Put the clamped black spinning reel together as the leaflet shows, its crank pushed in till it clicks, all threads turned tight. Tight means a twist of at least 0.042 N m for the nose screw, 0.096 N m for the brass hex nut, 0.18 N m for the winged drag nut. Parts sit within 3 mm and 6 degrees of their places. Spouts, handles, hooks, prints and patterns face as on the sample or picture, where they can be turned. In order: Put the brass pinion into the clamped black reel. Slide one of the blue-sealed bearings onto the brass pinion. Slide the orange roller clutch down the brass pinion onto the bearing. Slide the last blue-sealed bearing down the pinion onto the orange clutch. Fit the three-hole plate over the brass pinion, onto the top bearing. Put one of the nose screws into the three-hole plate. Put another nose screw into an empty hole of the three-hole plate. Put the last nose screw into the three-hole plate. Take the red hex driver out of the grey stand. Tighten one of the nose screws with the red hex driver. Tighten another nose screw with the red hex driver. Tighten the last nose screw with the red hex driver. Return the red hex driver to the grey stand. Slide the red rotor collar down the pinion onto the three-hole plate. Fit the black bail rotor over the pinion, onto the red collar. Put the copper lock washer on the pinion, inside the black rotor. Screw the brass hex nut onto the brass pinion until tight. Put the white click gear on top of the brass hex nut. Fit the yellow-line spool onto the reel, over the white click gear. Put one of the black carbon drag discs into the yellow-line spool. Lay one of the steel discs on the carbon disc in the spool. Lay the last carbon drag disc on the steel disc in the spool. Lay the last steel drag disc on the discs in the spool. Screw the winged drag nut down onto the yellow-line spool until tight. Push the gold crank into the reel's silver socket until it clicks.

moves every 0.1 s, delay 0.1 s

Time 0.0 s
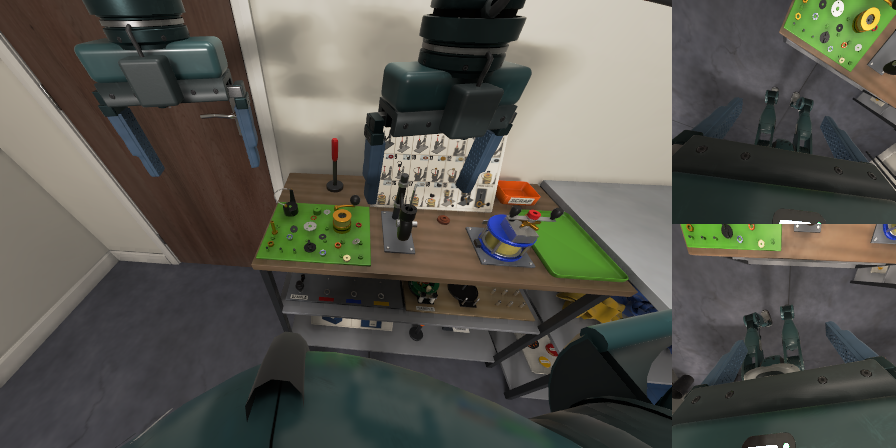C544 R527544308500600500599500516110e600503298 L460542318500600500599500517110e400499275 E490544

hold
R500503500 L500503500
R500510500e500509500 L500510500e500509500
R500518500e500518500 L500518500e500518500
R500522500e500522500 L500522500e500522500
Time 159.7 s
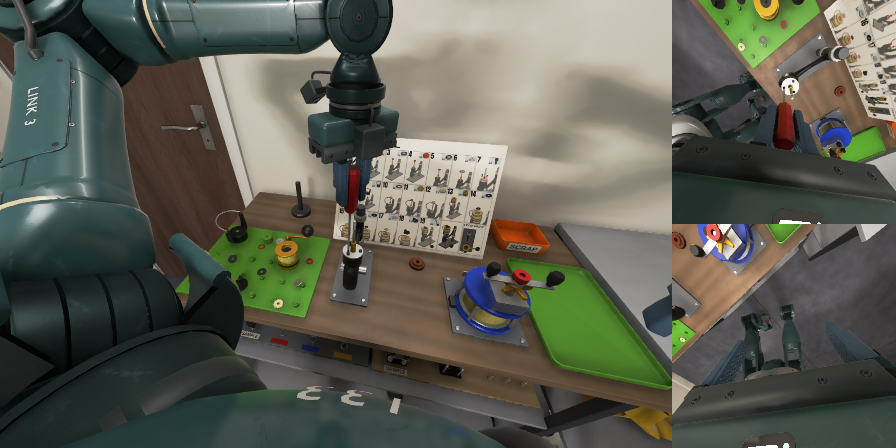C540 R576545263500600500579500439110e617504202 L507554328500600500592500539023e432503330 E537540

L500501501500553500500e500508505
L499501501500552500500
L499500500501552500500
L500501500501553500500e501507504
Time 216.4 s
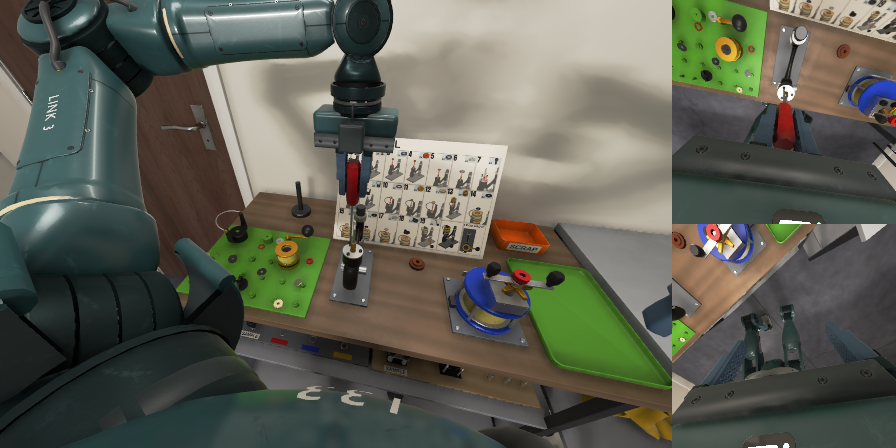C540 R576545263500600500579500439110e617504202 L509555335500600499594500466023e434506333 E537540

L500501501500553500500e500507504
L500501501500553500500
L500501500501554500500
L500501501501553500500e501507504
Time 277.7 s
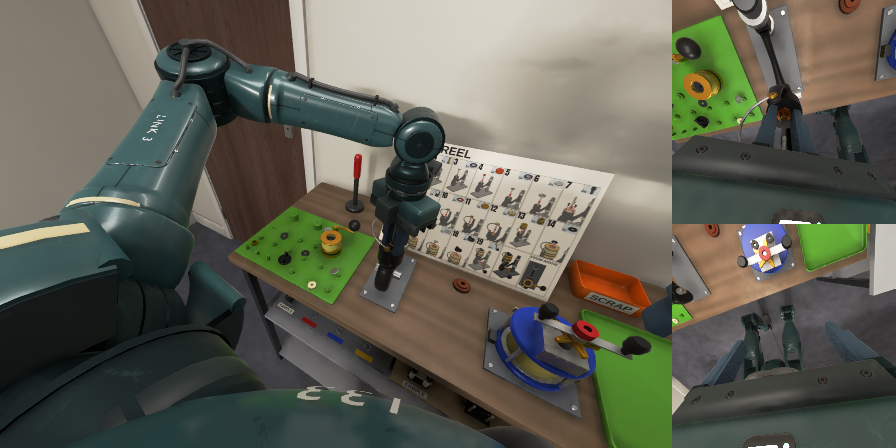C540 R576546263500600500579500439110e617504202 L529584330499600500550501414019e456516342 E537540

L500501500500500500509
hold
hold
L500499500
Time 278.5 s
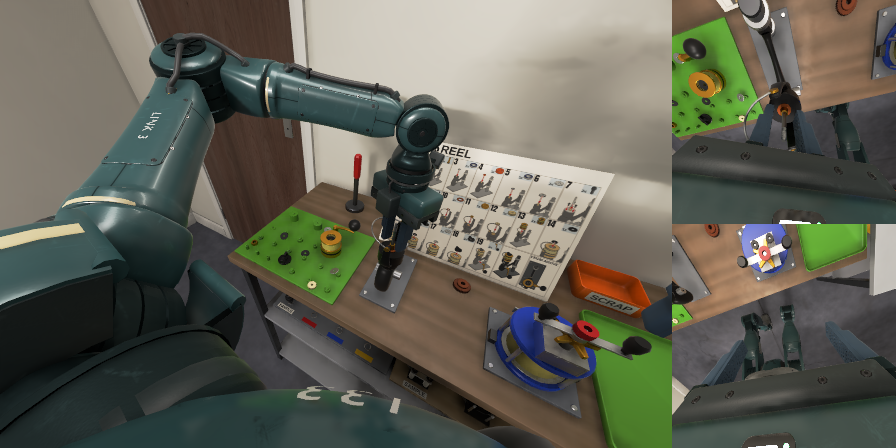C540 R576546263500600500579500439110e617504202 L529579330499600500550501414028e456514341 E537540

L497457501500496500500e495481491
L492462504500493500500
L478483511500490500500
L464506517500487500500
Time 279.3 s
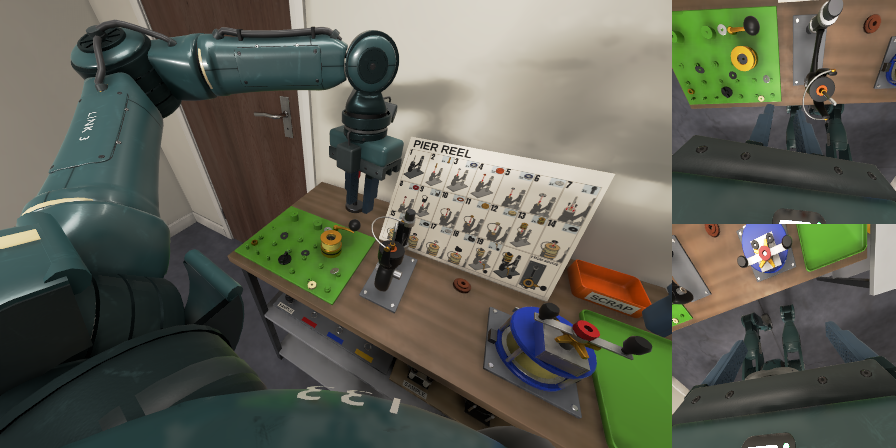C540 R576546263500600500579500439110e617504202 L510565339500600500570500429028e435514337 E537540

L457518520500487501500
L457518520500488501500
L457518520500488500500
L457518520500487500500
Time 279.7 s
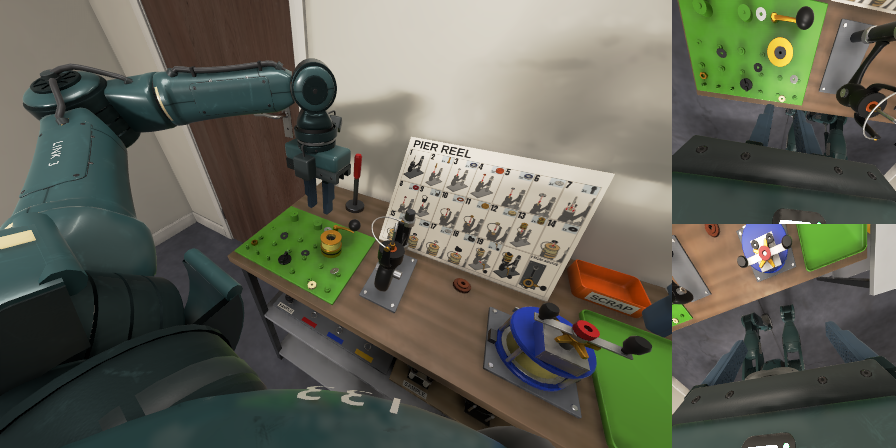C540 R576546263500600500579500439110e617504202 L491573348500600500583500444028e418525332 E537540

L458518520500487501500
L458518521500488500500
L458517520500488500500
L457517520500487501500
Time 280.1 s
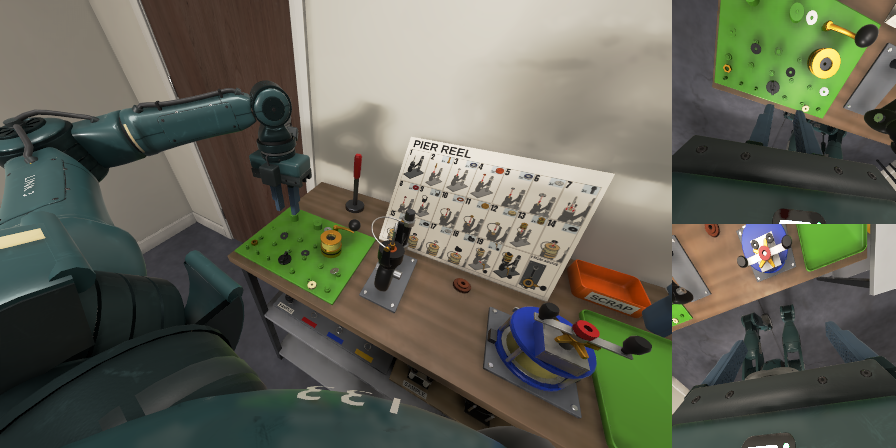C540 R576546263500600500579500439110e617504202 L472581357500600500592500461028e405536325 E537540

L458518521500487501500
L458519521500487500500
L460521519501488500500
L463525517501488500500e492513487
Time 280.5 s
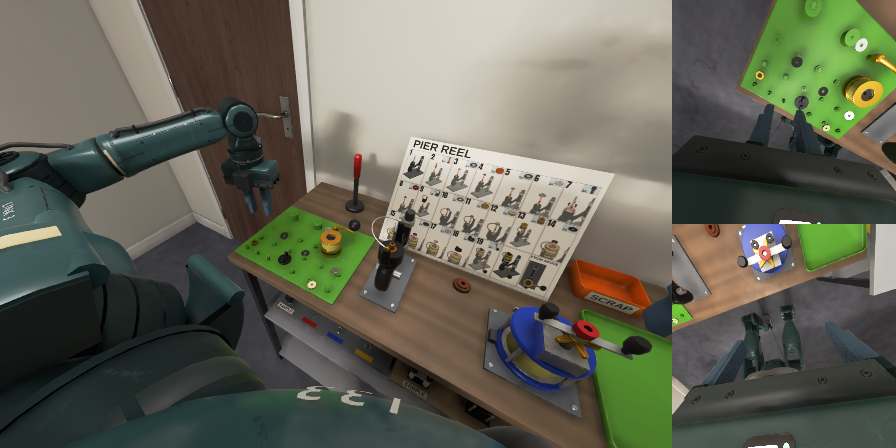C540 R576546263500600500579500439110e617504202 L454589366500600499598500480028e398543317 E537540

L476535511500487500500e496509493
L490542506500488500500e498502497
L497537502500492501500
L499526500500496501500
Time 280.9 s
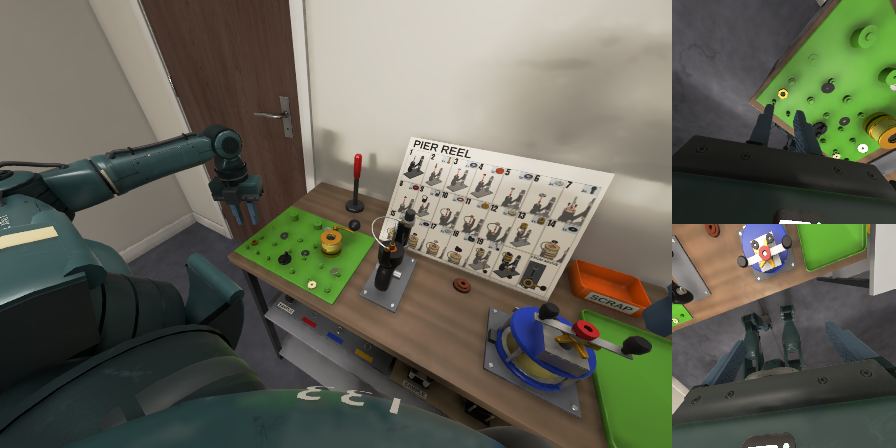C540 R576546263500600500579500439110e617504202 L443604372501600499600499498028e396547313 E537540

L500513500501498500500
hold
hold
hold
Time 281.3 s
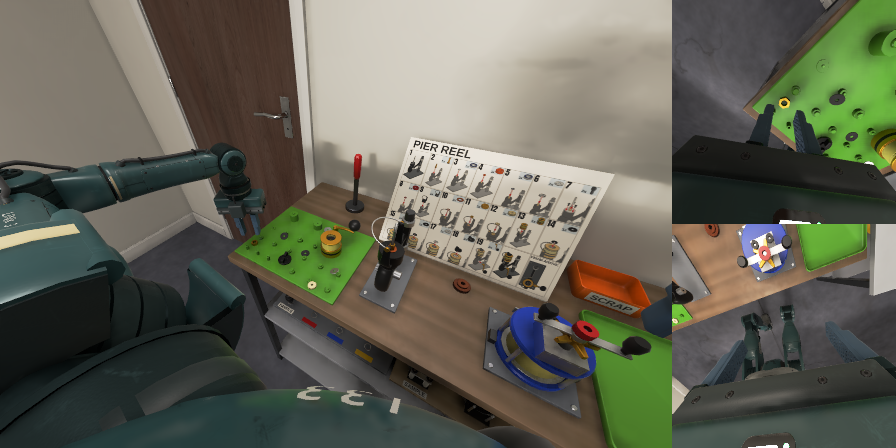C540 R576546263500600500579500439110e617504202 L442612372500600500600500503028e396546314 E537540

hold
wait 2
L501509500500502500500
L501518500500503500500
L500521501500503500500
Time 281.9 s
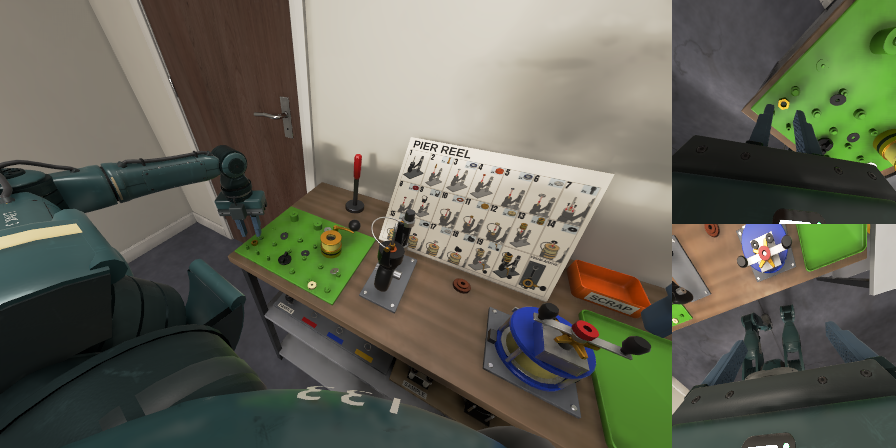C540 R576546263500600500579500439110e617504202 L443614372500600500600500501028e396546314 E537540

L500519501500502500500
L500514500
L500508500
L500505500
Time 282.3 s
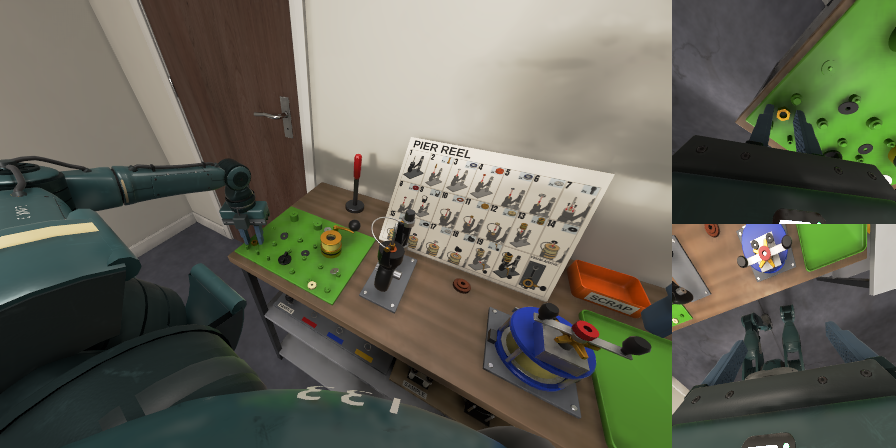C540 R576546263500600500579500439110e617504202 L443621372500600500600500498028e397545316 E537540

hold
hold
hold
L500499500500501500471
hold
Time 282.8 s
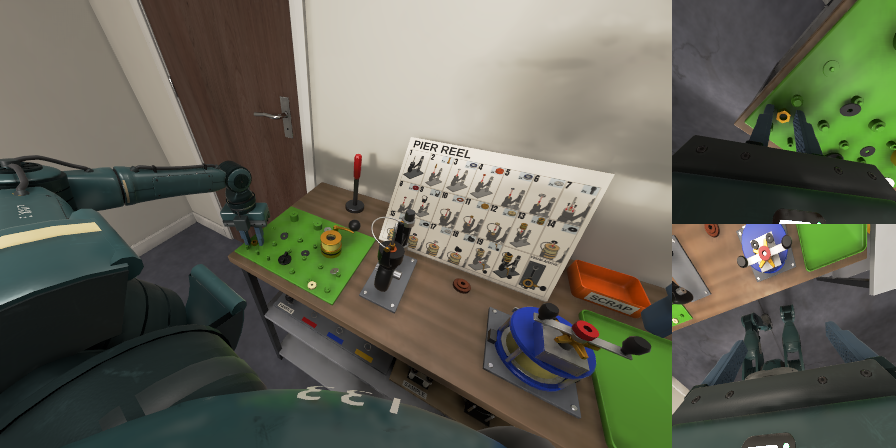C540 R576546263500600500579500439110e617504202 L443622372500600500600500498028e398545316 E537540

L500500500500500500500
hold
hold
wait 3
L503487499500499500500
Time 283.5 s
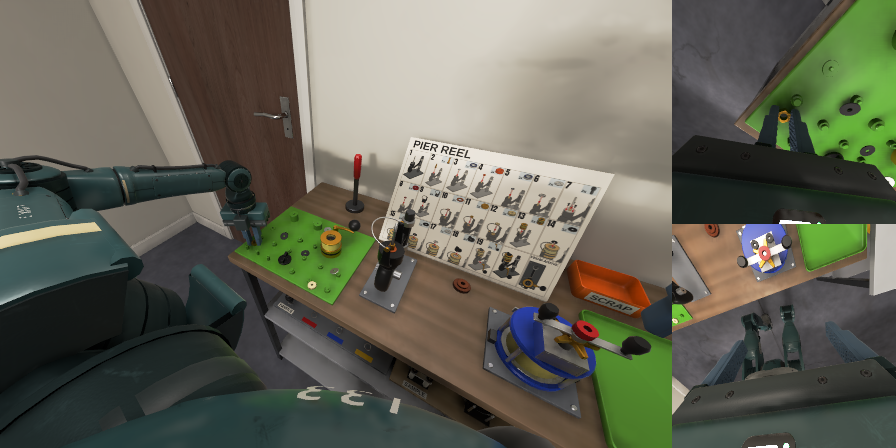C540 R576546263500600500579500439110e617504202 L443622372500600500600500498016e398545316 E537540

L507474496500498500500
L521469490500493500500
L534471484500489500500
L540472481500487500500
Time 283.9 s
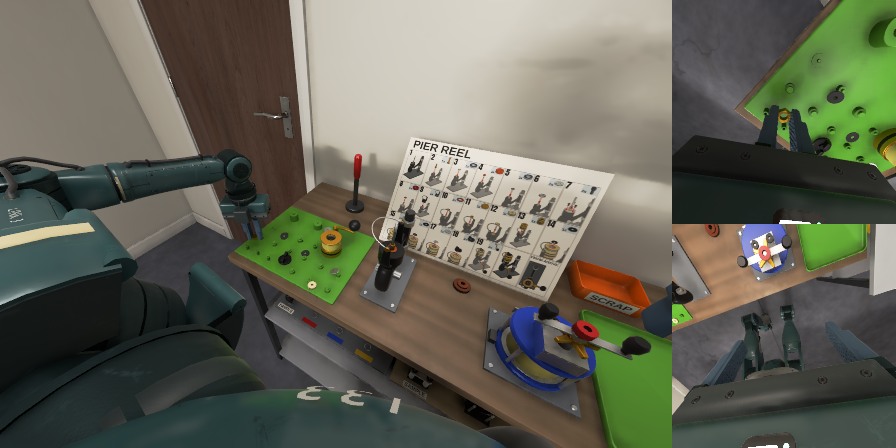C540 R576546263500600500579500439110e617504202 L447613370500600500600500503016e397545316 E537540

L541472480499486500500
L541472480499486500500
L540473481500486499500
L541472481500486499500
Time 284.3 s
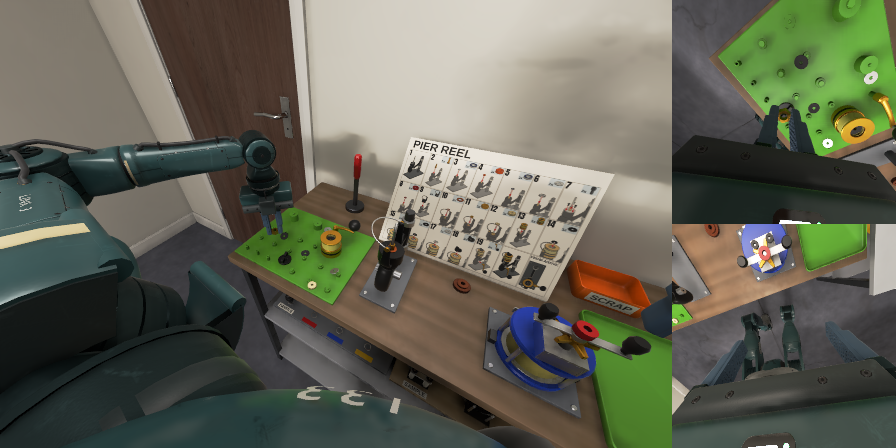C540 R576546263500600500579500439110e617504202 L465601361499600500597501523016e402541321 E537540

L541472480499487500500
L541473480499487500500
L541472480500486500500
L541472481500486499500
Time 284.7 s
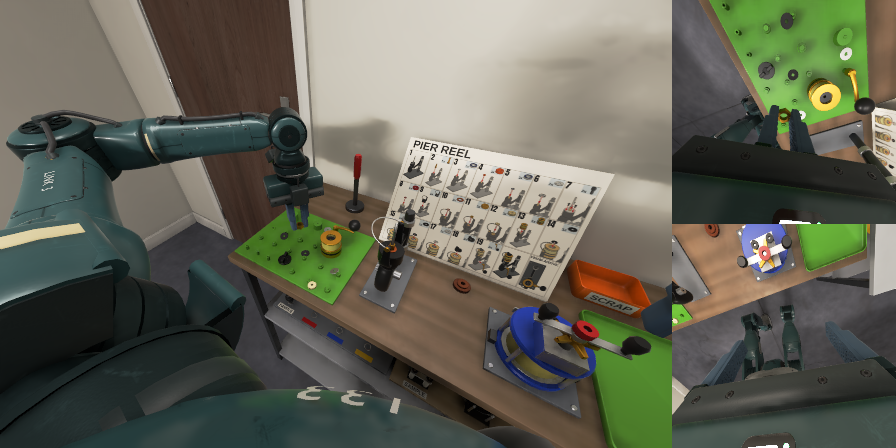C540 R576546263500600500579500439110e617504202 L483588352499600500590501543016e411534330 E537540

L541472481500486499500
L541472480500486500500
L541472480500486500500e537474511
L541473481500486499500e538473507
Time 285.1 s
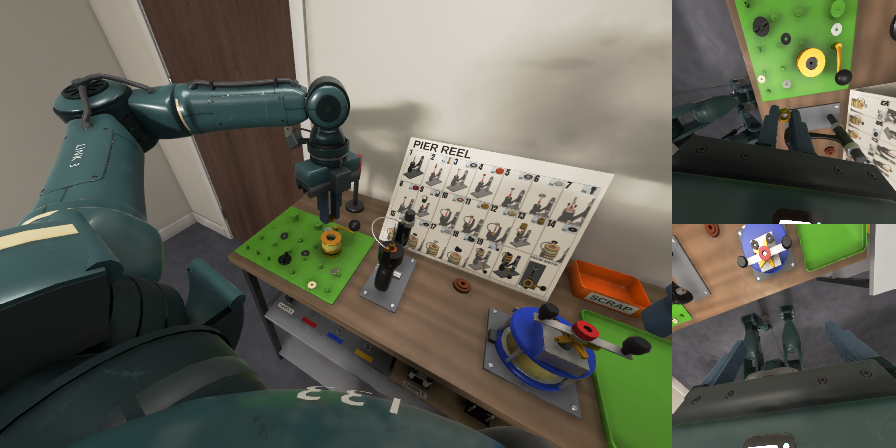C540 R576546263500600500579500439110e617504202 L501576343499600500579500561016e426524337 E537540

L540474481499486499500
L542479480499486500500
L542486480500487500500
L533498484500491499500
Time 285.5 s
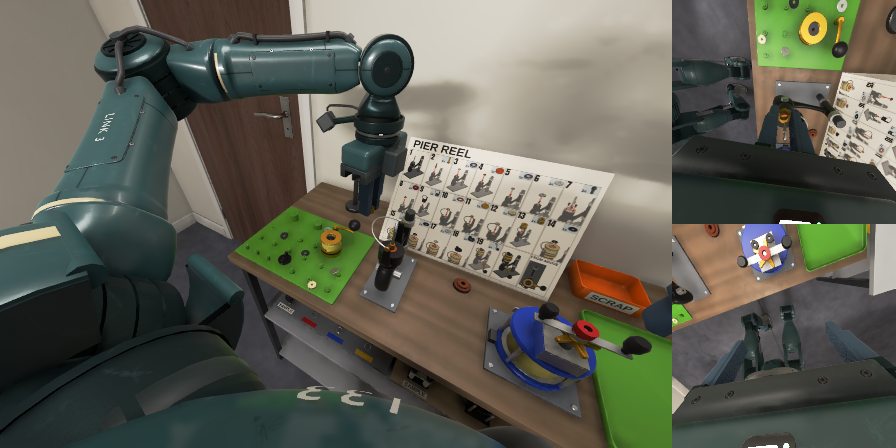C540 R576546263500600500579500439110e617504202 L519564335499600500564501576016e444513339 E537540

L519508491500495499500
L508508497500497499500
L502503499500499500500
hold
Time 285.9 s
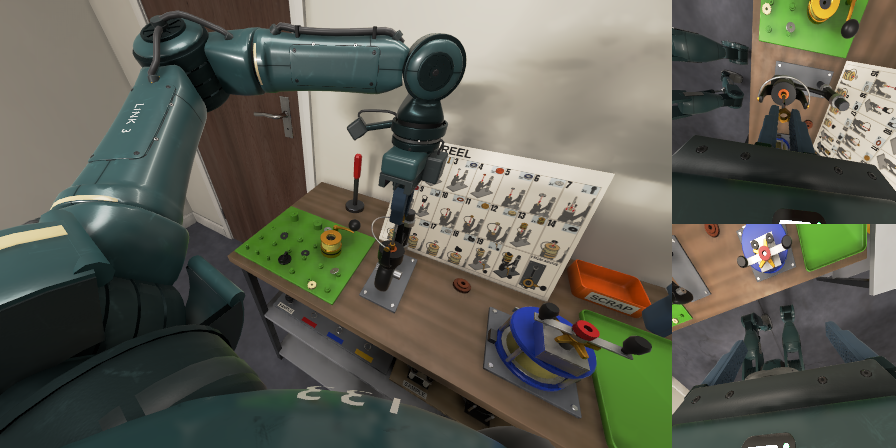C540 R576546263500600500579500439110e617504202 L529565330500600500556500583016e454511340 E537540

hold
hold
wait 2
L499507501
L499515501500500499500e497503501
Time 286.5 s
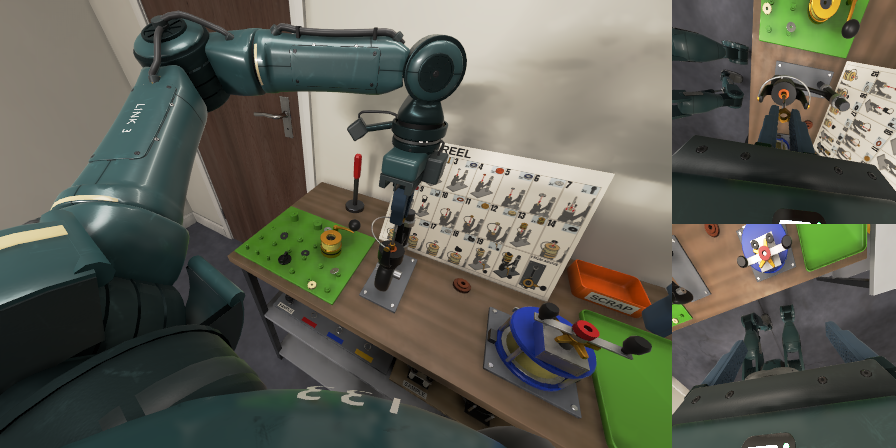C540 R576546263500600500579500439110e617504202 L529565330500600500557500582016e454511340 E537540

L499522501497500495500
L500525500494500491500
L499525500493500490500
L500520500494500491500
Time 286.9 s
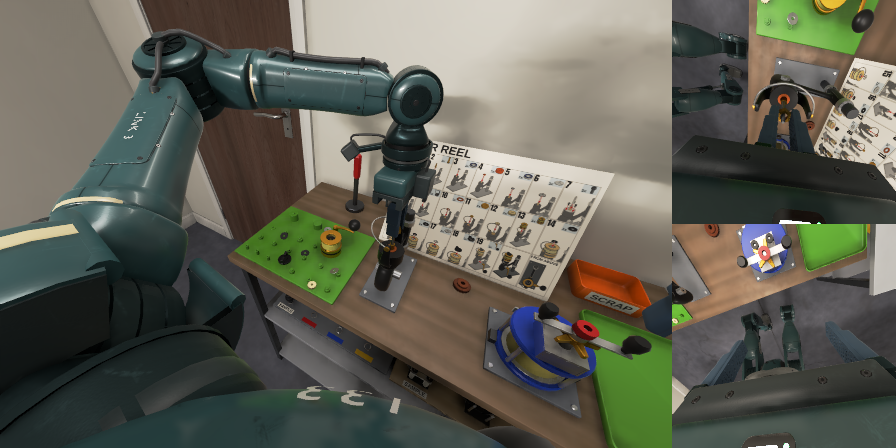C540 R576546263500600500579500439110e617504202 L529574330507600495557500582016e450516341 E537540

L500511500496500494500
L500503500
hold
hold
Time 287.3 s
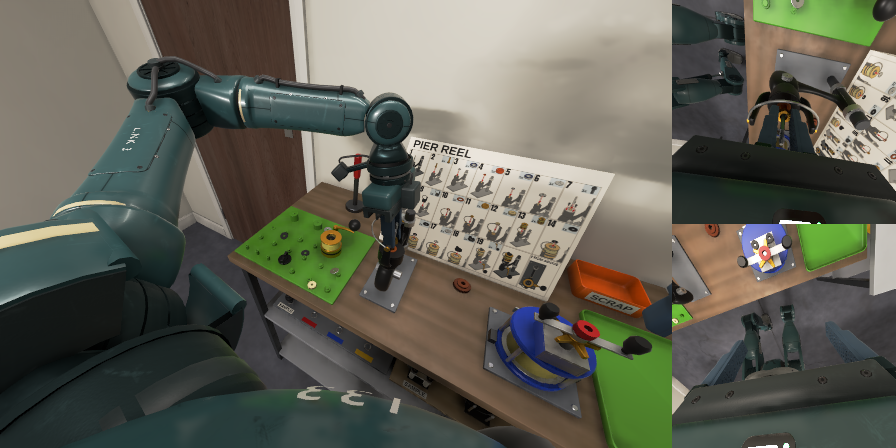C540 R576546263500600500579500439110e617504202 L529580330516598489557500582016e445521342 E537540

L500502500
L500504500
L500504500
L501503500
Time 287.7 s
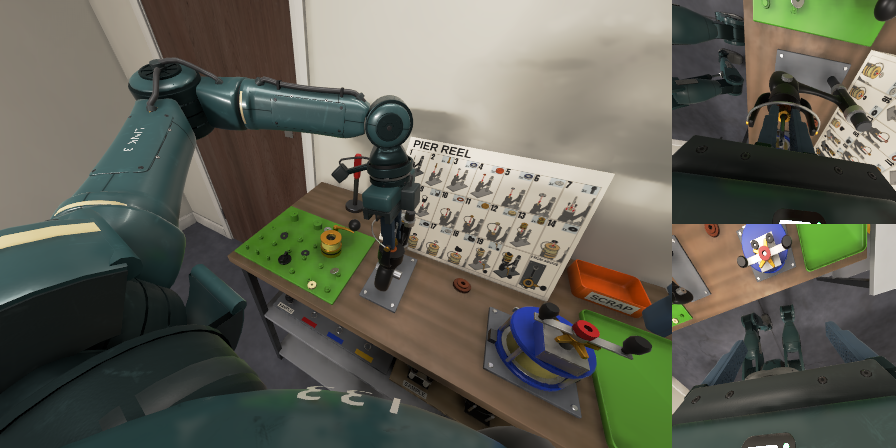C540 R576546263500600500579500439110e617504202 L529581330515598489557500582016e445522342 E537540

L502502499
hold
L502500499501500501500
L502501499504500504500
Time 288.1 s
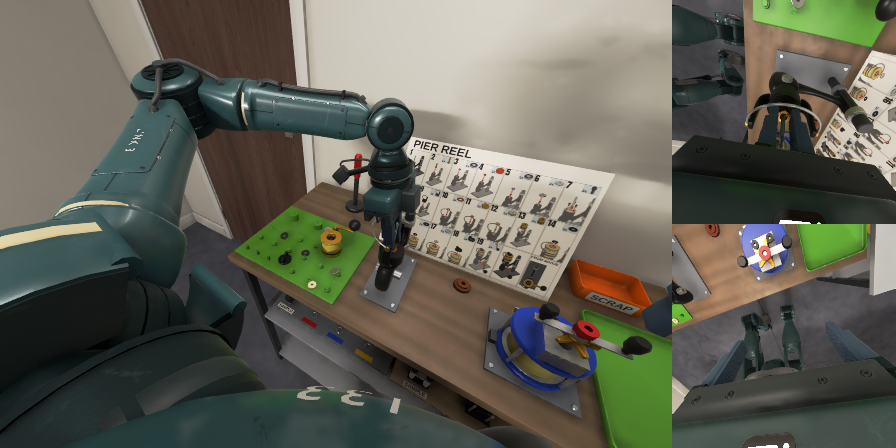C540 R576546263500600500579500439110e617504202 L529581330515598489557500583016e446522342 E537540

L502501500505500507500
L501501500505500507500
L501502500504500506500
L501502500504500506500
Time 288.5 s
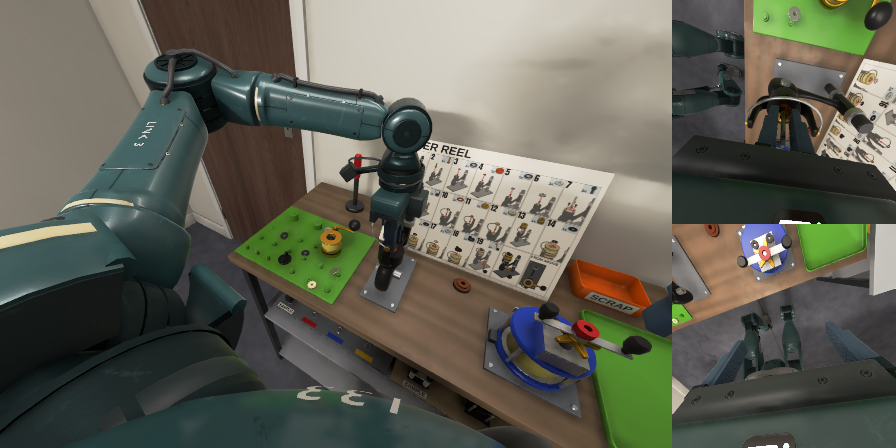C540 R576546263500600500579500439110e617504202 L529582330505600497557500582016e451519342 E537540

L501501500503500504500
hold
hold
L501501500501522500500e502499500
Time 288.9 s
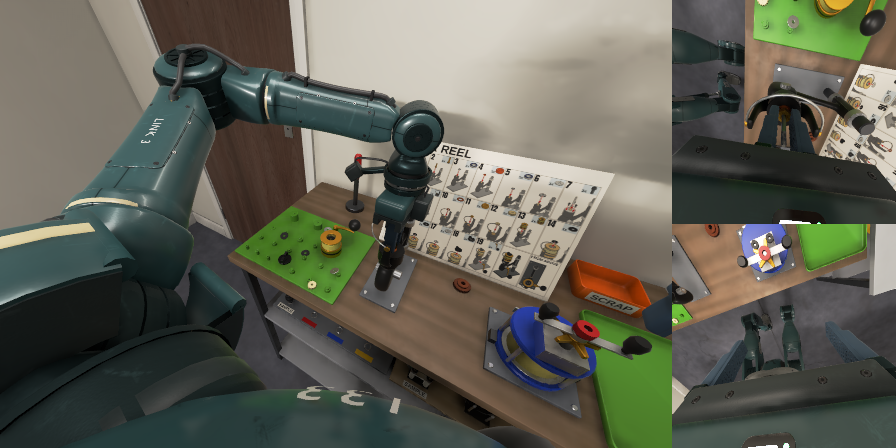C540 R576546263500600500579500439110e617504202 L529582330500600500557501582016e455518342 E537540

L501501501501545500500
L501501501500553500500
L502501501500553500500e500507502
L502501500500554500500
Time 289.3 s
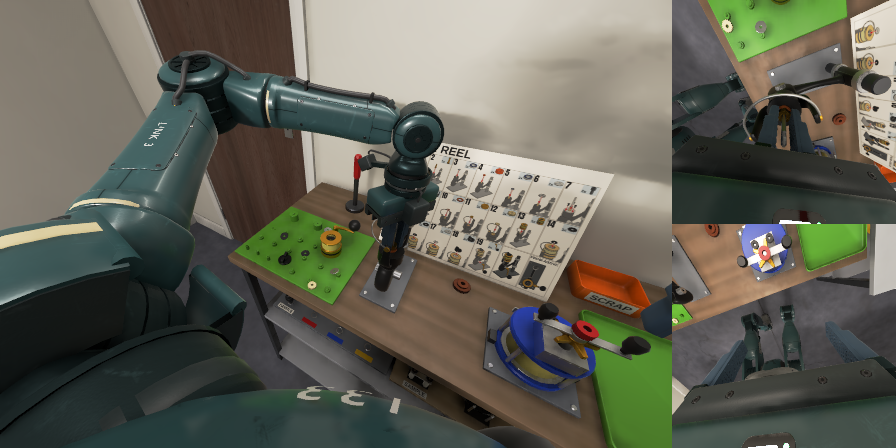C540 R576546263500600500579500439110e617504202 L529583330500600500594500533016e455519343 E537540

L502501500500554500500
L501501500500554500500e501504501
L501501500500553500500
L501501500500554500500
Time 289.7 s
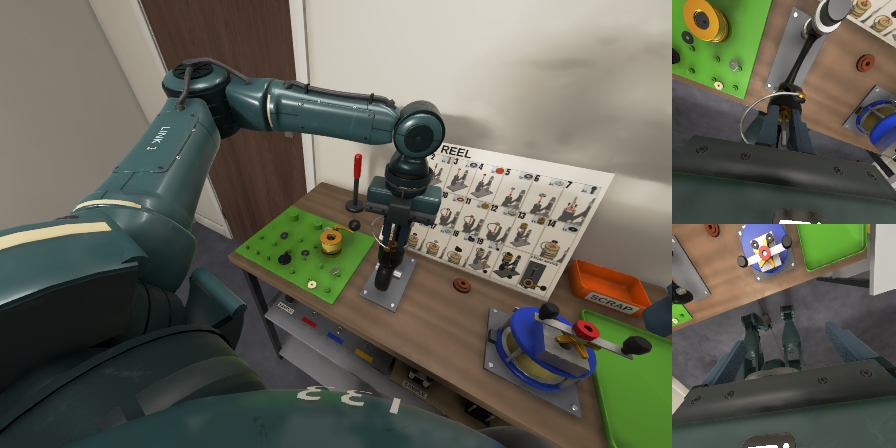C540 R576546263500600500579500439110e617504202 L529582330500600500589500454016e455521343 E537540

L501501500500554500500
L501501500500553500500e501504501
L501501500500553500500
L501501500500554500500
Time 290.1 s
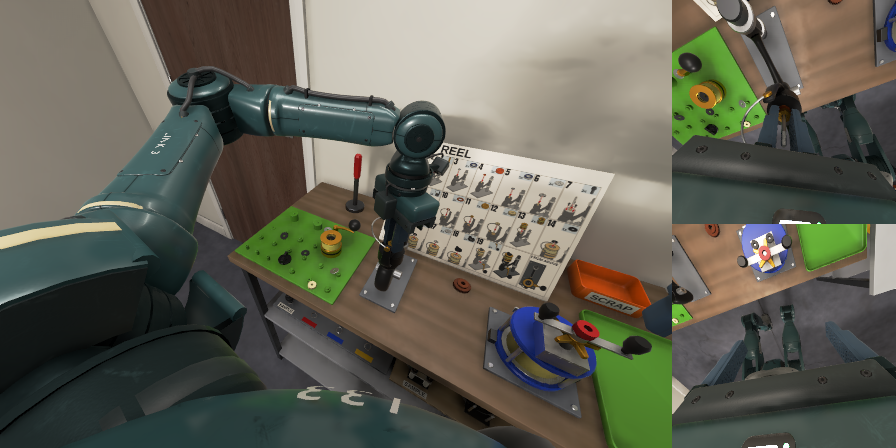C540 R576546263500600500579500439110e617504202 L529582330500600500528500404016e455524344 E537540

L501501500500553500500e501504501
L501501500500553500500
L501501500500554500500
L501501500500554500500e500505501
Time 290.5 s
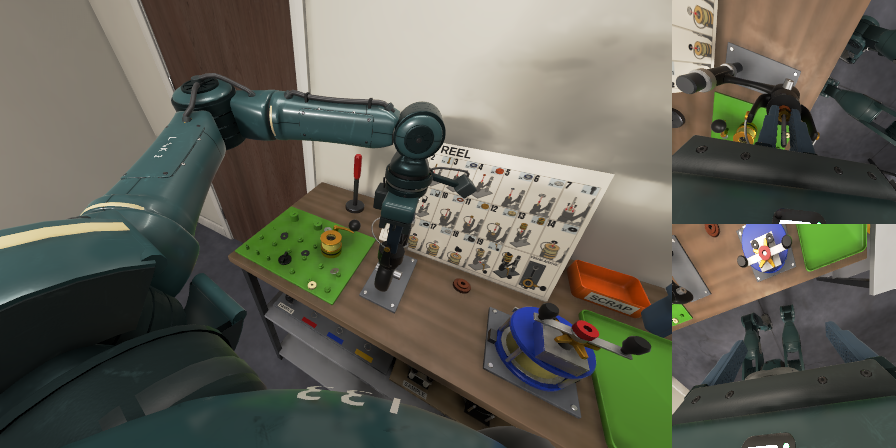C540 R576546263500600500579500439110e617504202 L529583330499600500450500413016e456526345 E537540

L501501500500554500500
L501501500500553500500
L501501500500553500500e500504501
L501501500500554500500
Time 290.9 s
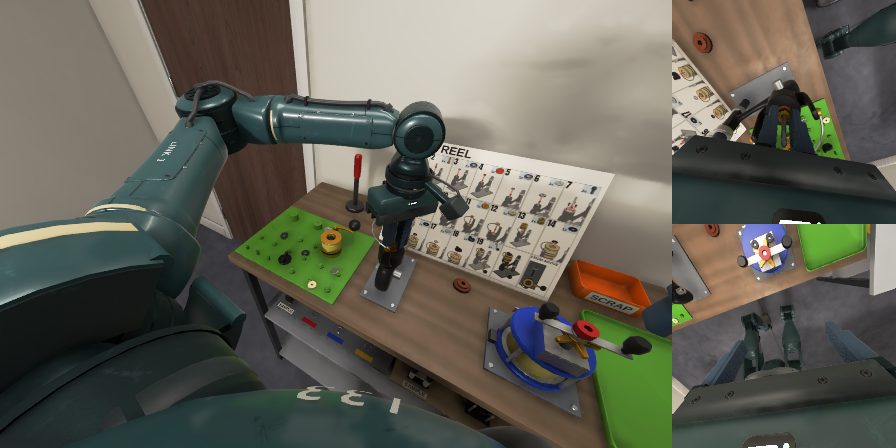C540 R576546263500600500579500439110e617504202 L529582329499600500403499477016e456529345 E537540

L501501500500553500500e501501500
L501501500500554500500
L501501500500554500500
L501501500500554500500
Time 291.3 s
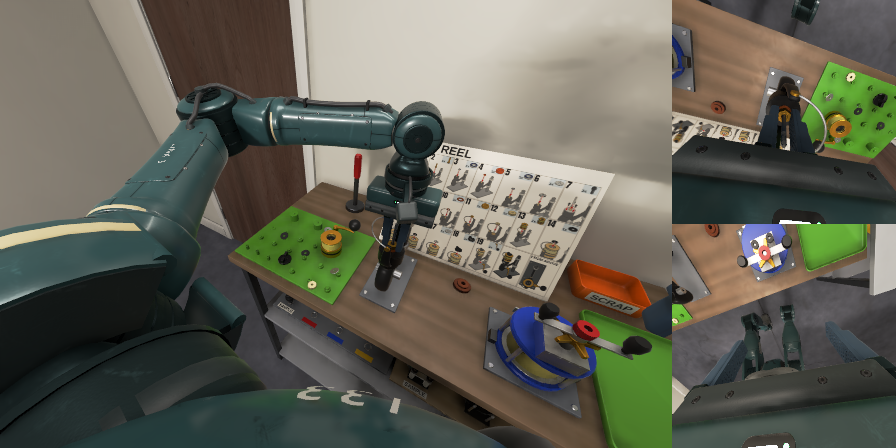C540 R576546263500600500579500439110e617504202 L529582329499600500416500555016e456530345 E537540

L501501500500553500500e502502500
L501501501500553500500
L501501500500550500510
L501501500500531500500
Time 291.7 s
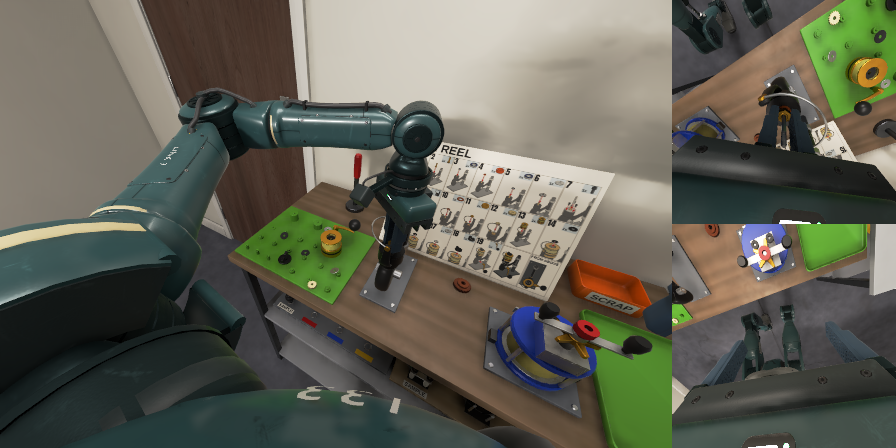C540 R576545263500600500579500439110e617504202 L529582330500600500481500598016e455531345 E537540

L501501500500511500500
hold
L500500500500496500500
L500500500500478500500
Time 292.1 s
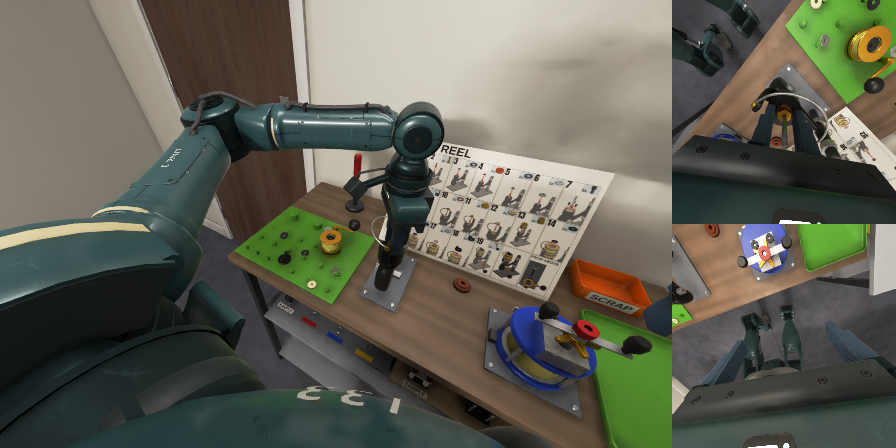C540 R576545263500600500579500439110e617504202 L529583329500600500498500600026e456532345 E537540

L500500500500458500500e501494499
L500500500500449500500
L500500500500448500500
L500500500500447500500
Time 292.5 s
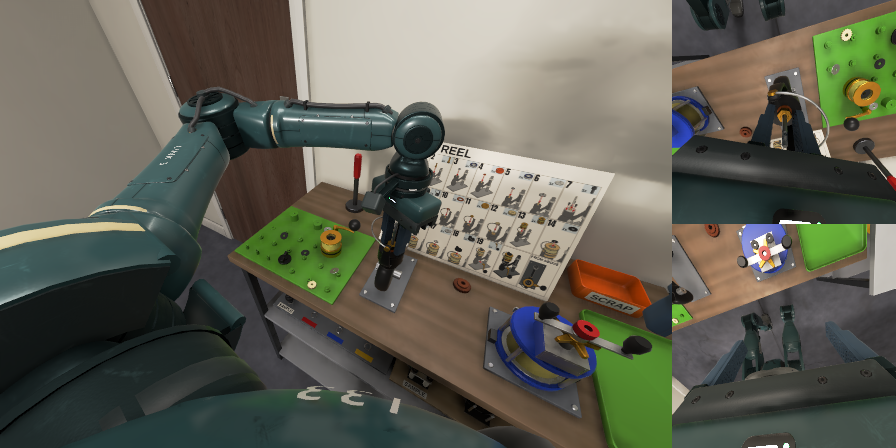C540 R576545263500600500579500439110e617504202 L529583329500600500441500581026e456531345 E537540

L500500500500446500500e501494499
L501500500500447500500
L501499499500447500500
L500500500500447500500e500495499
